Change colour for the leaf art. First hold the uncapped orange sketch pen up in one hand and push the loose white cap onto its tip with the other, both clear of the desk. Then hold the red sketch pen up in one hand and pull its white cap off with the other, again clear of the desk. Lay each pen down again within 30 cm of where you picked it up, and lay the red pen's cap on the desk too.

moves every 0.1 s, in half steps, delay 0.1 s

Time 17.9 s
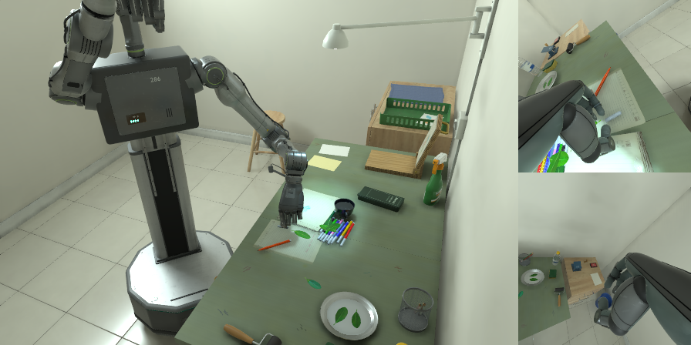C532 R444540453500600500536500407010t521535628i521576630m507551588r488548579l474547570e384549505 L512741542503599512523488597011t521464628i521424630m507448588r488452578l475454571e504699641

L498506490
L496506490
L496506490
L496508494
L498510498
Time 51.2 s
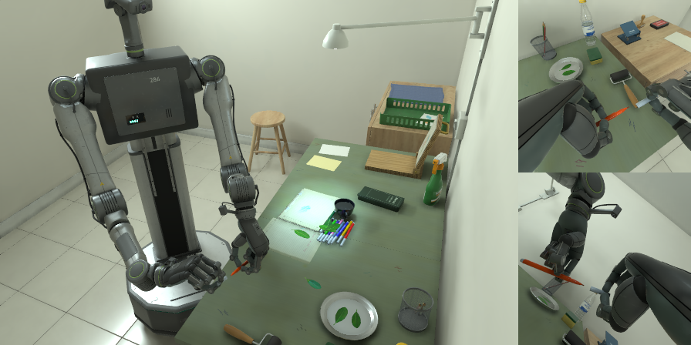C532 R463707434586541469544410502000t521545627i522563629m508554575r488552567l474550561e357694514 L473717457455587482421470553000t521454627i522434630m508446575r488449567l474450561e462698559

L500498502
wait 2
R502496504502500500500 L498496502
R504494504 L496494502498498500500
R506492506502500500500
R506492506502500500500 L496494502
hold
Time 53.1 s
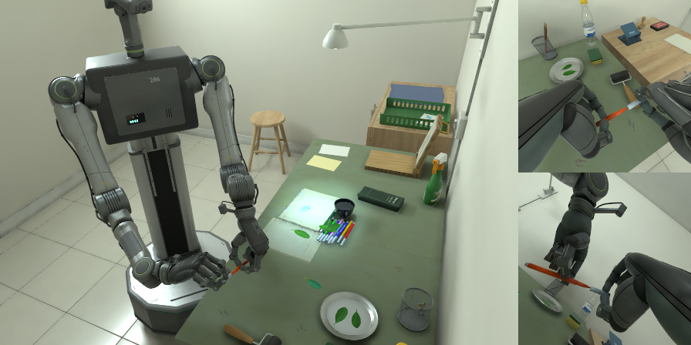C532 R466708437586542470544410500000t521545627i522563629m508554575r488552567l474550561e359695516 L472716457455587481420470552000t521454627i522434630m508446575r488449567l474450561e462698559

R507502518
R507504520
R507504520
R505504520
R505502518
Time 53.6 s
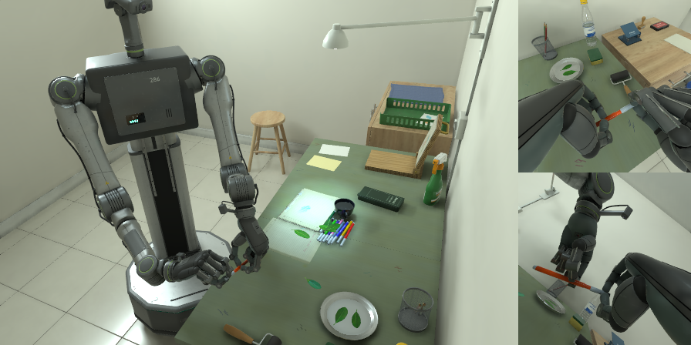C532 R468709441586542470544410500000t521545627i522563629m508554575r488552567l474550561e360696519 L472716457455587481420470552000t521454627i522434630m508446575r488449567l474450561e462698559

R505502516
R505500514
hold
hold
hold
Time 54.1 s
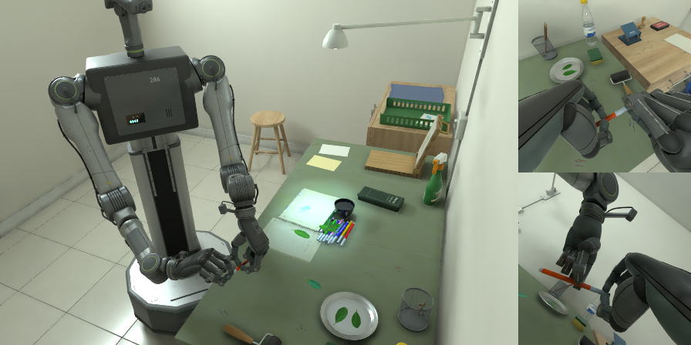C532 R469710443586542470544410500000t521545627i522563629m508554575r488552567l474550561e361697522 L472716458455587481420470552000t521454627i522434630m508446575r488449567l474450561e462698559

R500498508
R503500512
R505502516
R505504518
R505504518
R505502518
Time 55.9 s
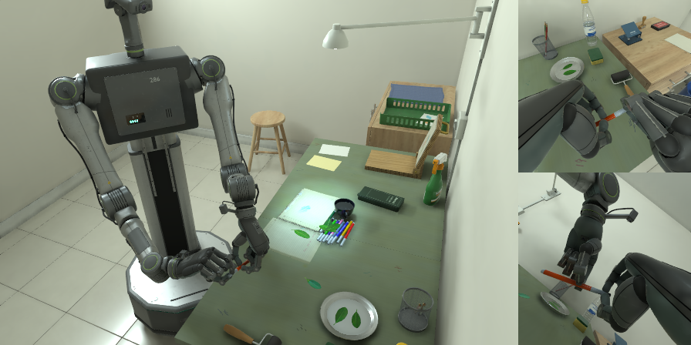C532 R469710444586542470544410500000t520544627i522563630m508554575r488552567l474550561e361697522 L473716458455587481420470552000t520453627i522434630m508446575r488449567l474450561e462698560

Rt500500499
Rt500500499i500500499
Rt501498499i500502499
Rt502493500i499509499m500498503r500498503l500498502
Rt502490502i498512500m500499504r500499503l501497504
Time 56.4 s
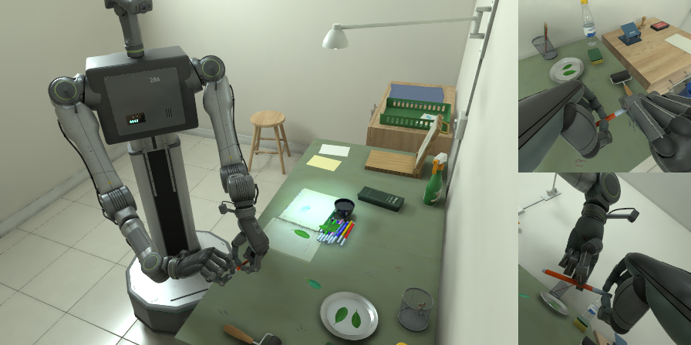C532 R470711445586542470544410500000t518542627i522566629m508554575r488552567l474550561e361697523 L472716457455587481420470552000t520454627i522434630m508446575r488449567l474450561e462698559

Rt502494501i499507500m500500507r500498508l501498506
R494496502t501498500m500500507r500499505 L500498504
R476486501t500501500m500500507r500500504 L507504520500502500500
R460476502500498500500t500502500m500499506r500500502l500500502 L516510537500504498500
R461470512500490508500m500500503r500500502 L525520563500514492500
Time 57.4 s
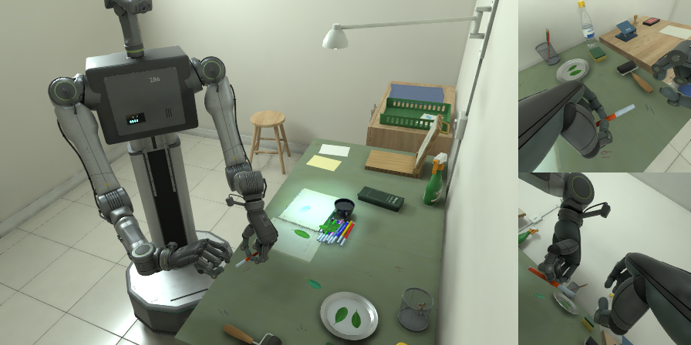C532 R465706450582553480555417506011t521536628i521576629m508552588r488549578l475547570e358699523 L480723476462592486427480566000t521454627i522434630m508446575r488449567l474450561e466707576

R521498527501482520500 L539538604499538476500
R515496521501486514500 L539536604499538474500
R509496512500492508500 L539536604499536474500
L537538600499536476500
L535544592499534478500
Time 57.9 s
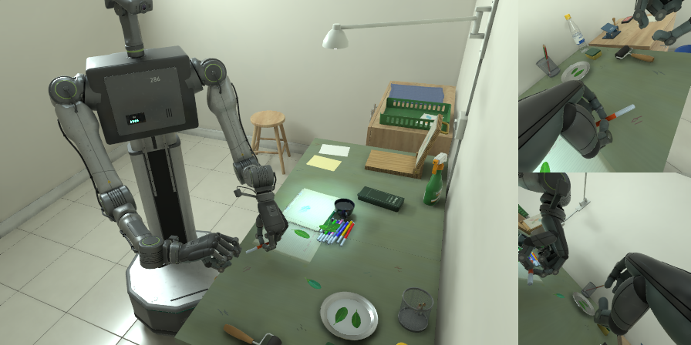C532 R470707456576564490565425513011t521536628i521576629m508552588r488548579l474547571e362695520 L491732499478597494447493584000t521454628i522434630m508446575r488449567l474450561e472713600

L528548581499530482500
L521554559499520488500
L512556537500512492500
L505550520
L500538508
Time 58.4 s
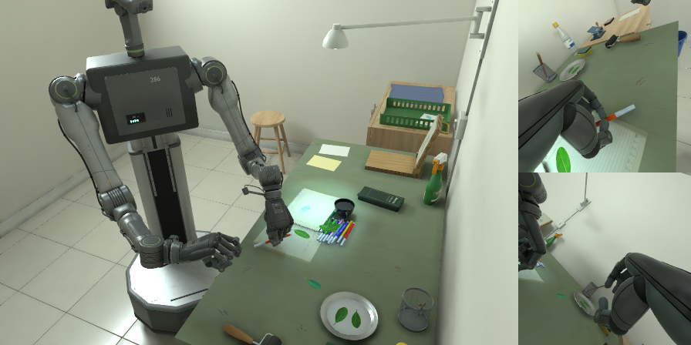C532 R470707456576565491565426513011t521536628i521576629m508552588r488548579l474547571e362695519 L497743515490599497464500593000t521454628i522434630m508446575r488449567l474450561e476715620

L498520504
hold
hold
hold
Lt503482490i504518488m500500499
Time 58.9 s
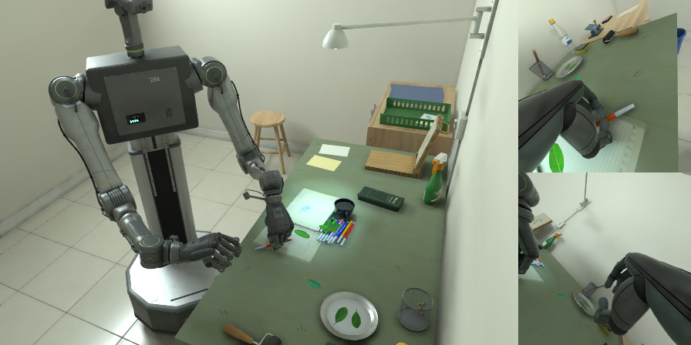C532 R470707456576565491565426513011t521536628i521576629m508552588r488548579l474547571e362695519 L498748516491599497465500594000t521454628i522434630m508446575r488449567l474450561e474715622

Lt501494497i501507497m500500499
Lt500501500i501500500m500500501
Li500499500m500500501
L498500500t500501500
Lt500501500i499498500
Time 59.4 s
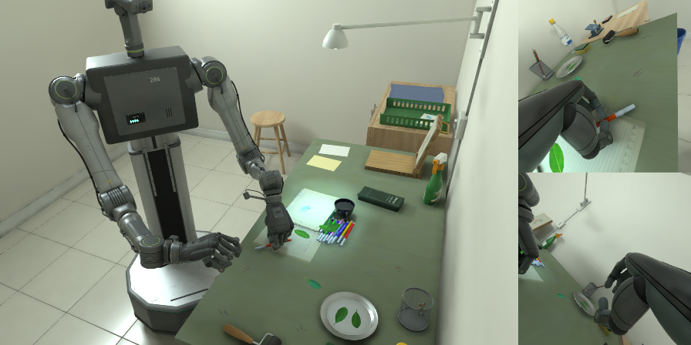C532 R470707456576565491565426513011t521536628i521576629m508552588r488548579l474547571e362695519 L498748516491599497465500594000t521455628i522433630m508446576r488449567l474450561e474715622

Lt500503500i500496500
Lt500507500i499492499m500501503r500501502l500502502
Lt500509500i499490499m500502508r500504504l500502503
Lt500505500m500502509r500502507l501502506
L498494500t500500501i500500501m500500507
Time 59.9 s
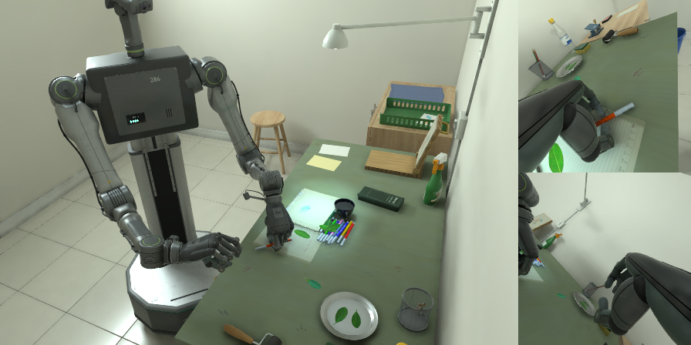C532 R471707456576565491565426513011t521536628i521576629m508552588r488548579l474547571e362695519 L498748516491600497465500594009t521462628i521425629m508448579r489451569l474452563e474716622

L498476502t500496499i500504499m500500505r500500506l501501506
L506456502t501490496i502510496m500500499r500500501l501500501
L534448506502490500500t502485493i503515493m500500496r500499497l500499497
L567454511506480500500t501489495i502510495m500500496r500500496l501500497
L579470514506476500500t499508504i498493504m500500503r500500502l500500502
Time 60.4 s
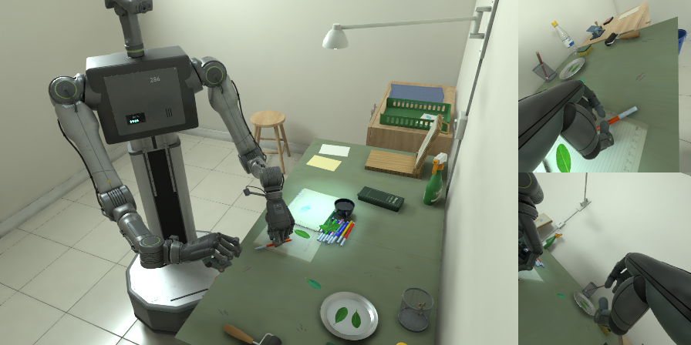C532 R470707456576565491565425513011t521536628i521576629m508552588r488548579l474547571e362695519 L500743516491600497464500593000t522454624i523433625m508448584r489452575l475452567e478714622

L553484511504484500500m500500503r500500503
L522494505502492500500m500500503r500500502
R496496502 Lm499500502r500500503l500500502
hold
Ll500501501
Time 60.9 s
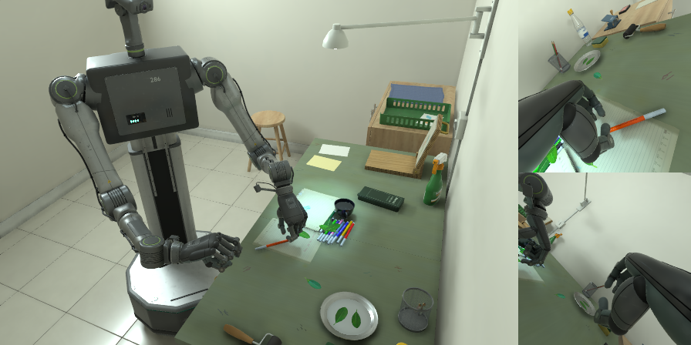C532 R471707456576565491565426513011t521536628i521576629m508552588r488548579l474547571e362695519 L510739518491600499453497588007t521462628i521426629m508448587r489452577l475453570e487710622

L500498502m500500501
L520496505502494500500
L549496510504484500500
L581494514506474500500
L605494519508468500500
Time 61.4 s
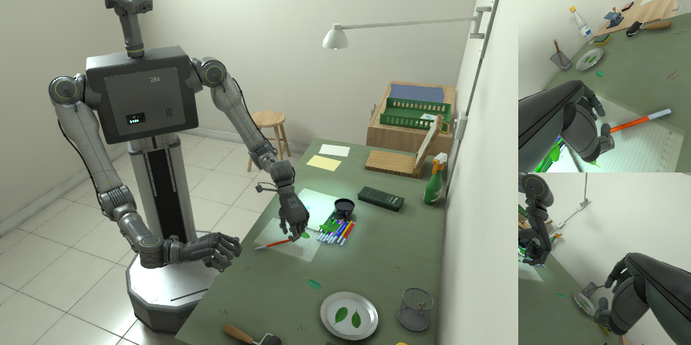C532 R470707456576565491565426513011t521536628i521576629m508552588r488548579l474547571e362695519 L514739518491600499450496587007t521462628i521426629m507449588r489452578l474453571e490709622

L619492522508464500500
L625492522508462500500
L625492524508460500500
L625492524510460500500
L621492522510462498500
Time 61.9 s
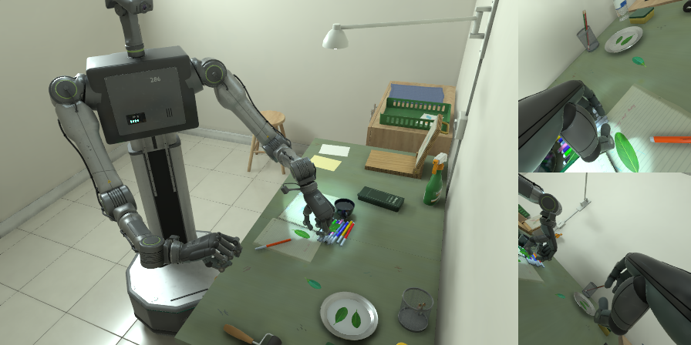C532 R471707456576565491565426513011t521536628i521576629m508552588r488548579l474547571e362695520 L539739523489599503429490570007t521462628i521426629m507449588r489452578l474453571e506699621

L615492520508464498500
L599498519508470498500
L581508516506476498500
L553520511504484498500
L528526505502490498500
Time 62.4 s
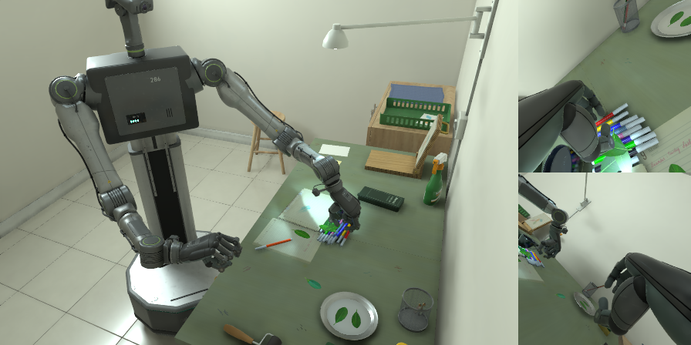C532 R471707456576565491565426513011t521536628i521576629m508552588r488548579l474547571e362695520 L564739527487599507414486548007t521462628i521426629m507449588r489452579l474453571e516690617

L508522504
L500512502
hold
hold
hold
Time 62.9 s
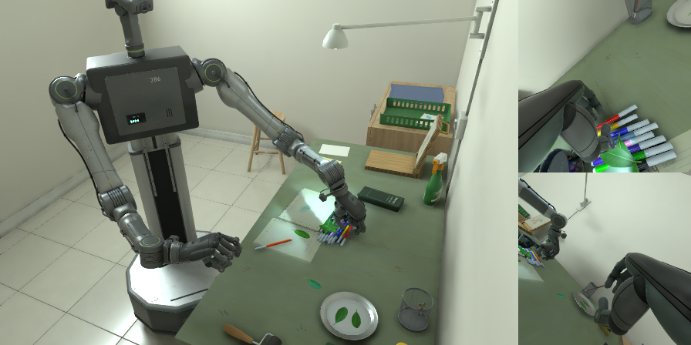C532 R470707456576565491565426513011t521536628i521576629m508552588r488548579l474547571e362695520 L568743528488599507412486544007t521462628i521426629m507449588r489452579l474453571e516690615

hold
hold
L496496500
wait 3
L506508498
L514518495498500500500
L512522495
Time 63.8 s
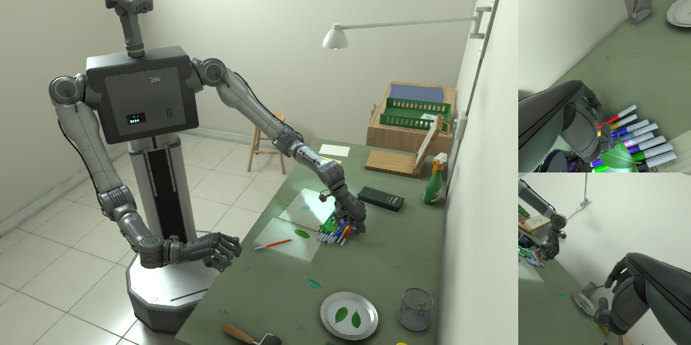C532 R470707456576565491565426513011t521536628i521576629m508552588r488548579l474547571e362695520 L569744527488599507412486545007t521462628i521426629m507449588r489452579l474453571e516690615

L506516498
L502508498
L504502498
L508502498
L514502495t500501500
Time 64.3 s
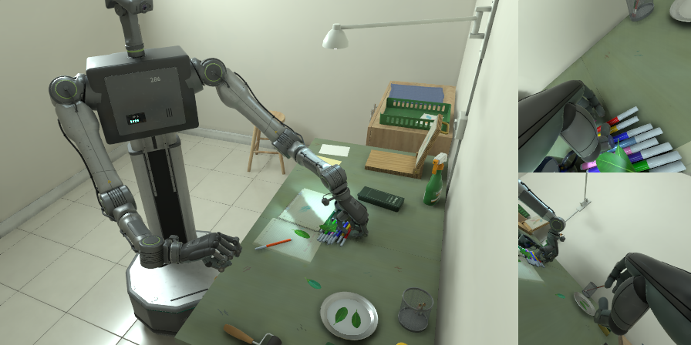C532 R470707456576565491565426513011t521536628i521576629m508552588r488548579l474547571e362695520 L571747526488599506412486545007t521462628i521426629m507449588r489452579l474453571e515690613

L518502493500500498500
L520502493498500496500
L518500491496500490500t500501501
L516500493493500484500
L510500494491500480500
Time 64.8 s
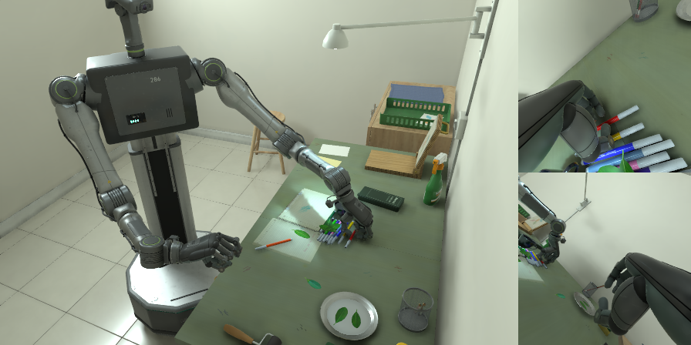C532 R471707456576565491565426513011t521536628i521576629m508552588r488548579l474547571e362695520 L575748524491599505411489545008t521463628i521426629m507449588r489452579l474453571e516690610

L504498498491500482500
L500498498t500499500
hold
hold
Lt500498499i500501500
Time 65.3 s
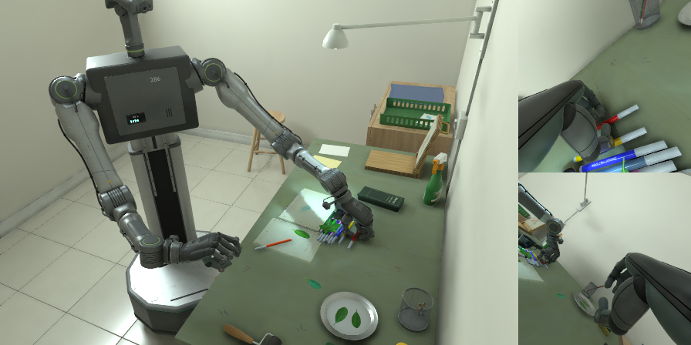C532 R470707456576565491565425513011t521536628i521576629m508552588r488548579l474547571e362695520 L577748523499600500411499545007t521462628i521426629m507449588r489452579l474453571e514692612

Lt500495500i500505500
Lt500496500
Lt500497500i501505500
Lt500497500i500504500
Li500503500
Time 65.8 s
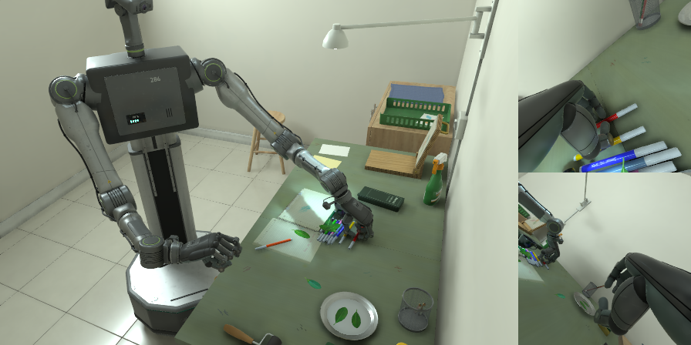C532 R470707456576565491565426513011t521536628i521576629m508552588r488548579l474547571e362695520 L577748523499600500411499545000t521458628i522431630m507449588r489452579l474453571e514692612

Lt500499499i500503499
Lt500497498i501505497m500500497r500500497l501500498
Lt500498499i501504498m500500496l501500497
Li501504498m500500496r500500496
Lt501496498i501505498m500500496r499500497l500499497
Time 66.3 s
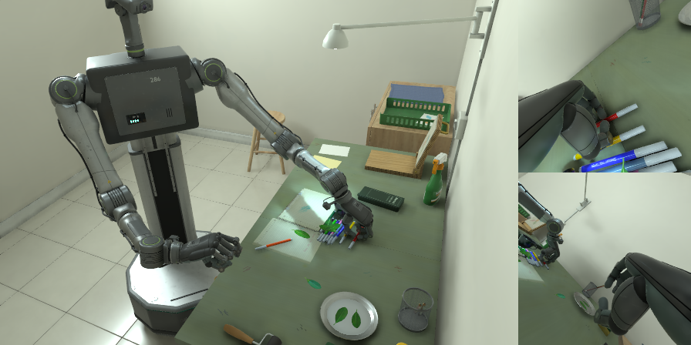C532 R470707456576565491565426513011t521536628i521576629m508552588r488548579l474547571e362695520 L577748523499600500411499545000t521456627i522433630m507448585r489452576l475453568e514692612

Lm500500496r499500497
Lt501495498i501506497m500500496r500500497l500499497
Lm500500496r500499497l501499497
Lt500496499i500505498m500500496r500499497
L498494502t500497499i500504498m500499497r500499497l500499497
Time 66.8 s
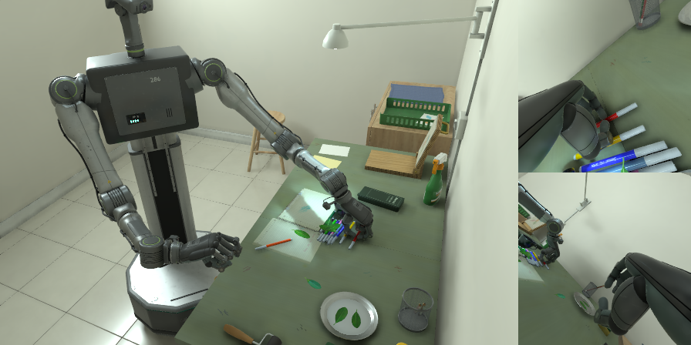C532 R470707456576565491565426513011t521536628i521576629m508552588r488548579l474547571e362695520 L577748523499600500411499545000t521456627i522434630m507448578r488452571l475452564e514692612

L496484502t500494497i501506497r500499498l500499499
L492462498t501491495i502508495m500499502r500499500
L482442493498498504500t501490495i502510495m500500503r500499502l500501502
L455436476497494512500t501490495m500500503
L426442462497490522500t501489495
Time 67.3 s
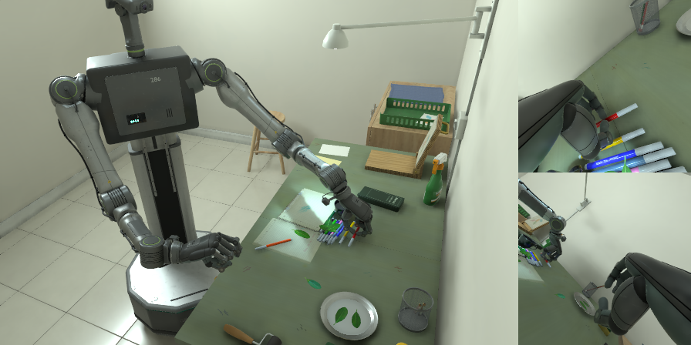C532 R471707456576565491565426513011t521536628i521576629m508552588r488548579l474547571e362695520 L575742523498600500410498544000t521456628i522434630m507448579r488450570l474451563e515691613

L401454449497488528500t501488494i502511493m500500501l501500501
L391464443498488532500
L387470441496488534500
L387472441496488534500t502487493i503513492
L385474442496486534500
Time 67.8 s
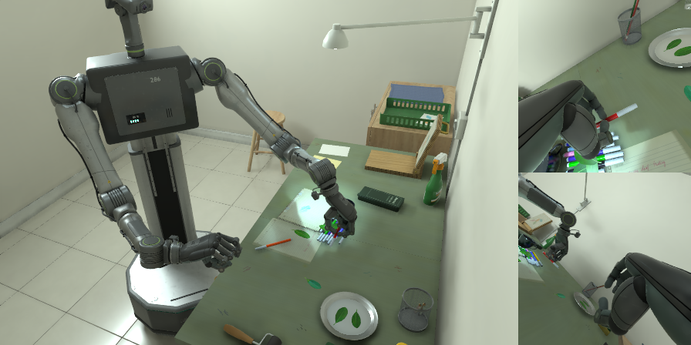C532 R470707456576565491565426513011t521536628i521576629m508552588r488548579l474547571e362695520 L553733511477597495409480536000t521455628i522434630m508448580r488450571l475452564e513692605

L385474442496486534500t502486492i503514492l500500499
L385474440496486534500
L385474440496488536500t502484491i503515491m500500499
L385474442496488536500
L385474442496488534500t502483491i503516490r499500499
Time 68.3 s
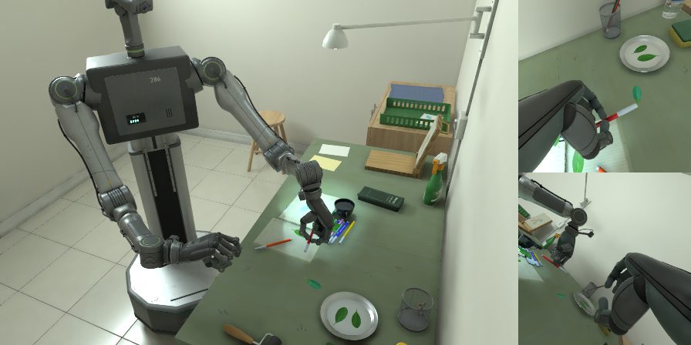C532 R470707456576565491565426513011t521536628i521576629m508552588r488548579l474547571e362695520 L527728498454588488413459528000t521455628i523434630m508448579r488450571l474452564e506694593

L385474442496488534500
L385476442496486534500t502482490i503517489m500500499r500500499
L385476444496486534500
L385476444496488534500t502481488i503518488r500500499l500499499
L389476445496488532500
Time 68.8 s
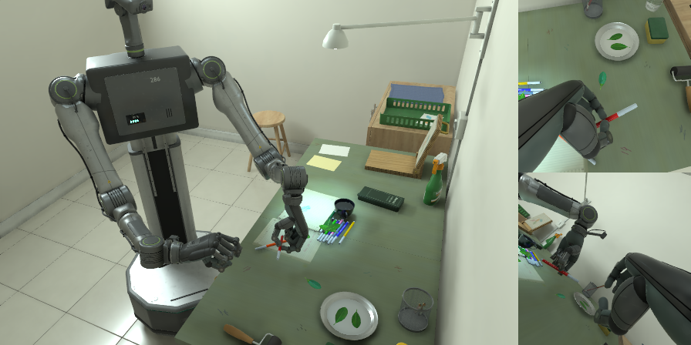C532 R470707456576565491565426513011t521536628i521576629m508552588r488548579l474547571e362695520 L501722484435573479424438521000t521455628i522435630m508448578r488450570l474452563e496696581

L393478447495488530500t503480487i504519487m500499499r500499499
L404480455497490528500
L416482460497490524500
L434484467497492520500t503479486i504520486m500500499r500500499l501500499
L449490476497494514500
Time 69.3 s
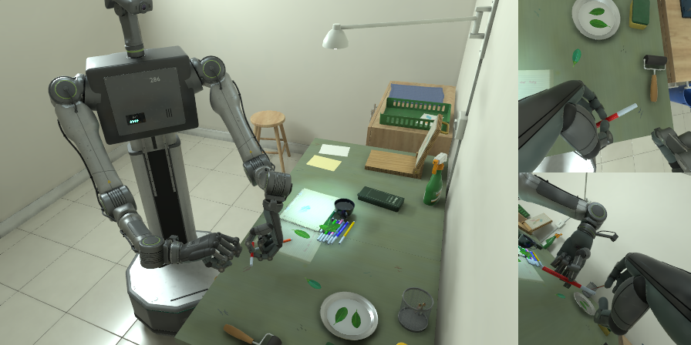C532 R470707456576565491565426513011t521536628i521576629m508552588r488548579l474547571e362695520 L479717473423557472438424517000t521455628i522435630m508447577r488449569l474451562e485698572

L469494487t503478485i504521485m500500499r500500498
L486496495500498504500
L496496500500500502500t504477484i505522484m500500499
hold
L498498502
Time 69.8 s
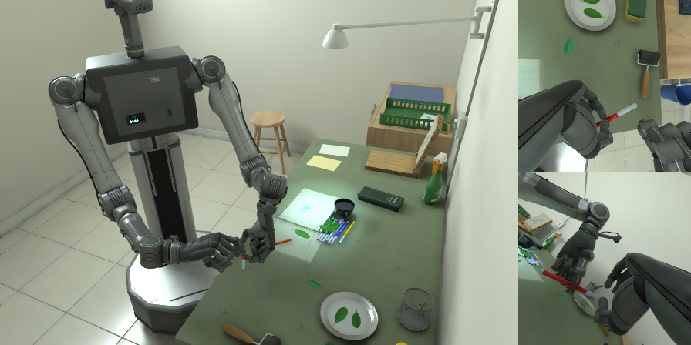C532 R470707456576565491565426513011t521536628i521576629m508552588r488548579l474547571e362695520 L474716470420552470442420516000t521455628i522435630m508447576r488449567l474451561e482698570

R498498502 Lt503476484r499499499l500499499
R508502500498498504500
R518506499496498508500
R528514499494496510500
R530520499496498508500
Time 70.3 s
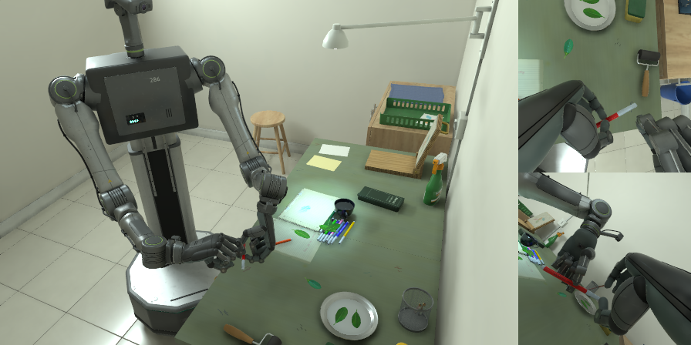C532 R473708455574567491567428515011t521536628i521576629m508552588r488548579l474547571e364694519 L474716470420552470442420516000t522455628i522435630m508447575r488449567l474450560e482698570

R526520499
R518514499
R508506500
hold
R498498502
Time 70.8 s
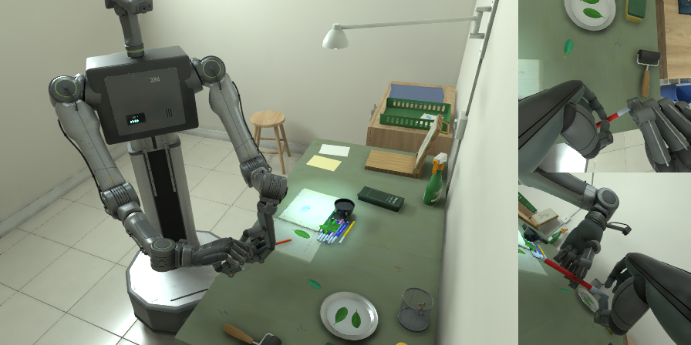C532 R478712454572569491569430516011t521536628i521576629m508552588r488548579l474547571e367690516 L474716470420552470442420516000t522455628i522435630m508447575r488449566l474450560e482698570

Rt500501500i500499500
Rt500504500i500496501
hold
Rt500503500i501495500
Rt500502500i501494500
Ri501495500
Rt500503500i500495500
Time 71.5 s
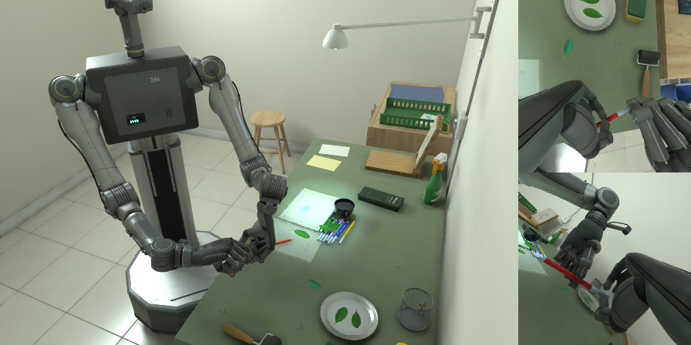C532 R478712455572569490569430516003t521540628i522570630m508552588r488548579l474547571e368689516 L474716470420552470442420516000t522455628i522435630m508447575r488449566l474450560e482698570

Rt500504500i500495500
Rt500499500i501495500
Rt500501498i500498498
Rt500503498i500498498m500500498r500500498l501500499
Rt500506498i500497498m500500497l501500498
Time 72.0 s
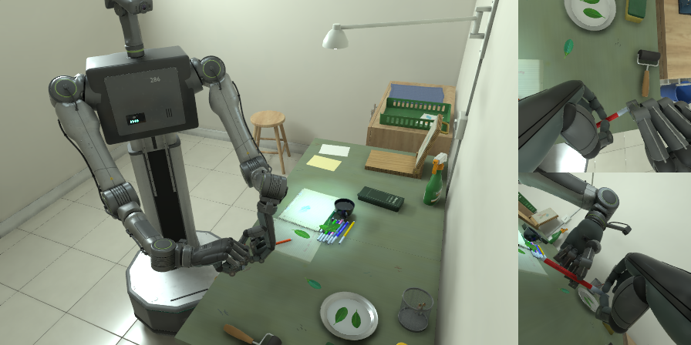C532 R478712455572569490569430516000t521541628i522564630m508552588r488548579l474547571e368689516 L474716470420552470442420516000t522455628i522435630m508447575r488449566l474450560e482698570

Rr500500498
Rr500500498
Ri501495498m500500499l500500499
Rt501505498i501495497m500500498r500501498
Rt501506498i501494497l500501499
R498496498t501507497i501493496
R498496494
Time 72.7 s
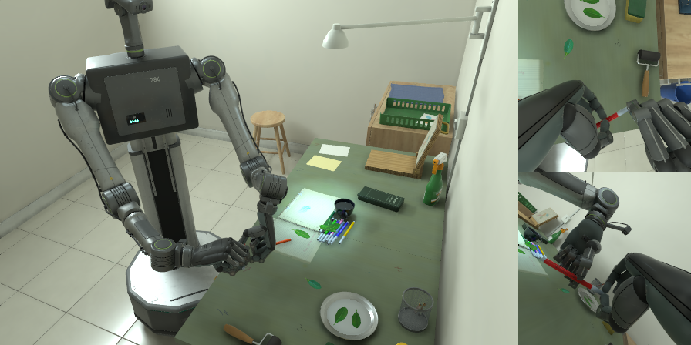C532 R478712455572569490569430516000t520543628i522564630m508552584r488549575l474547568e368689516 L474716470420552470442420516000t522455628i522435630m508447575r488449566l474450560e482698570

R498494490t501509497m500500499r500500499l501500499
R497492486t501509496i502492495 L496498502
R497492484
R497492486t501510495i502490494m500500499r500500499l500500499
hold
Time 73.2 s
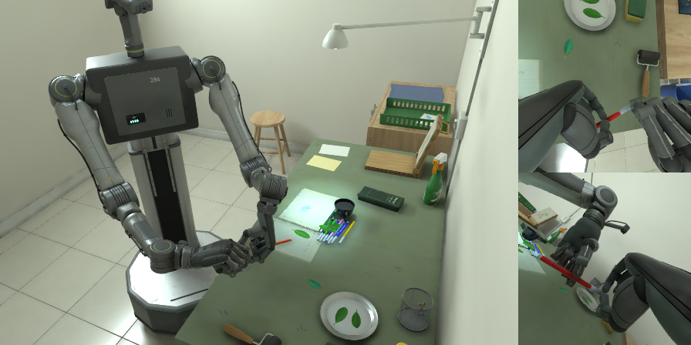C532 R478711452572569490569430516000t521543628i523564630m508552583r488549574l475548567e368688514 L474716470420552470442420516000t522455628i522435630m508447575r488449566l474450560e482698570

hold
Rt501512495i502488493m500500498r500501499l500500499
hold
Rt501513494i502487492r500501499
hold
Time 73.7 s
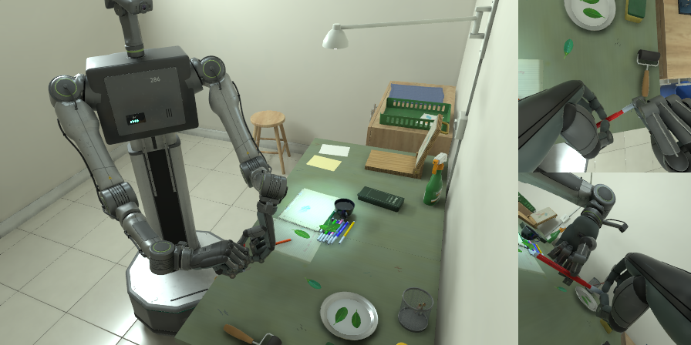C532 R478711451572569490569430516000t521544628i523564631m508552581r488549572l474548565e368687512 L474716470420552470442420516000t522455628i522435630m508447575r488449566l474450560e482698570

R498496494t501513493i501486490m500500499r500500498l501501499
R499492486i501485489m500501498l500501498
R499490478t501514492m500501497r499501497l500501498
R499490474t502515492m500501497l500501498 Lt503476483i505521485m500499499
R499490474m500500497r500501498l500501498
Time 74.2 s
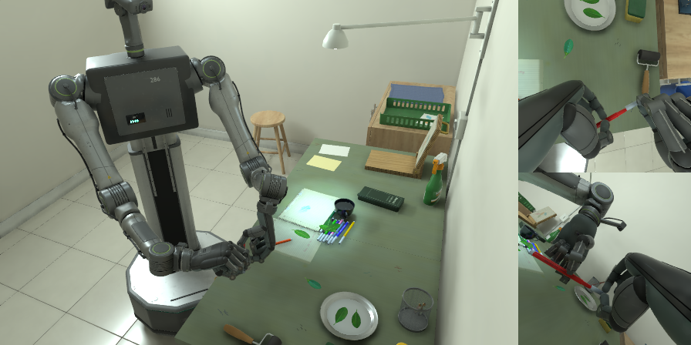C532 R478710449572569490569430516000t520544628i522564631m508553578r488550570l474549563e368685510 L474716470420552470442420516000t522455628i522435630m508447575r488449566l474450560e482698570

R499488474t502514492i503485490r500501498
R497490480i503486490
R497492488
hold
Rt502513493m500501499r500500499
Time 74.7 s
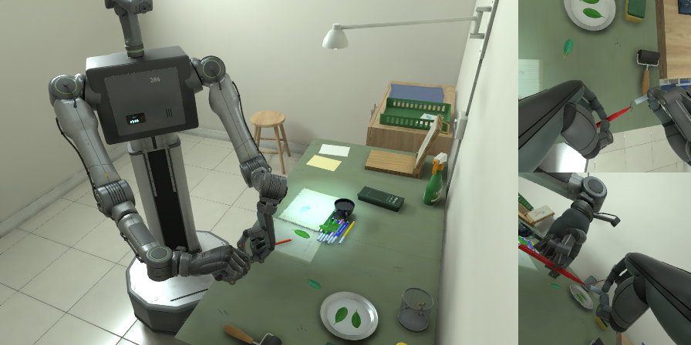C532 R478709443572569491569430516000t521544628i523564631m508553575r488551567l474550561e369679504 L474716470420552470442420516000t522455628i522435630m508446574r488449566l474450560e482698570

Ri502486491l500500499
hold
hold
R492508504504504508500 L521502511500502494500
R488520507509510516500 L547506524499506486500
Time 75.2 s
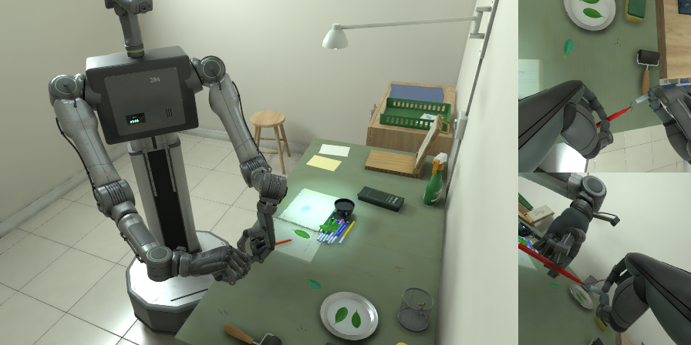C532 R478709443572569490569430516000t521544628i523564631m508554574r488551566l473550560e369679504 L474716470420552470442420516000t522455628i522435630m508446574r488449566l474450560e482698570

R483534511513516523500 L578510538499508478500
R481542513515518527500 L594512547499512474500
R479546513518522531500 L607516551499512472500
R477550511520524531500 L609516553499512470500
R477550511520524531500 L611518553499512470500
